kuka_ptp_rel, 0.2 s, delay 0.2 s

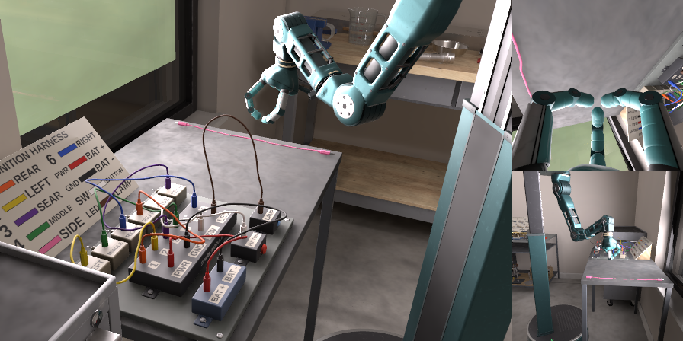R joints 58 20 102 -10 -111 -109, 342 -320 909, 41 25 -88, 56 69 46, 13, tips 0 -15 137, 13 7 136, -13 7 136. Torso joints 710. Base. Camera 494 888 1397, -11 -88 -46, -99 9 6

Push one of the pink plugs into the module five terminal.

PTP_REL {A1 0.30, A2 0.72, A3 -5.65, A4 -6.24, A5 5.36, A6 -17.04}
GRIP(13.8)
